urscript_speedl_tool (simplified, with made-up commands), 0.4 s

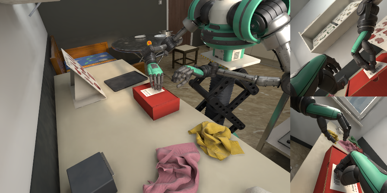R 46 412 730, 4 98 -21, 27 -22 -94, 0, tips 12 47 120, 20 49 125, 3 50 124, -12 51 122, -27 53 109. L 128 356 665, -74 53 -41, 52 84 15, 31, tips 15 -24 124, 21 -70 125, 4 -70 125, -12 -71 122, -27 -73 110. Base. Camera 1298, -4 54 84, 100 8 0

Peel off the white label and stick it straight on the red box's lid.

right: speedl(in_tool([-0.001, -0.006, -0.029, 0.00, -0.01, 0.03]), a=5)
right: rq_move(255)
right: set_thumb([-0.001, -0.012, 0.010])
right: set_index([-0.002, 0.009, 0.004])
right: set_middle([-0.001, 0.010, 0.002])
right: set_ring([-0.001, 0.011, 0.001])
right: set_little([-0.003, 0.009, 0.002])
left: speedl(in_tool([-0.016, -0.004, 0.007, 0.00, 0.00, 0.00]), a=5)
left: rq_move(149)
left: set_thumb([0.000, 0.016, 0.000])
left: set_index([0.000, -0.014, 0.000])
left: set_middle([0.000, -0.015, 0.000])
left: set_ring([0.000, -0.016, 0.000])
left: set_little([0.000, -0.013, 0.000])
set_base([0.000, 0.000, 0.000])
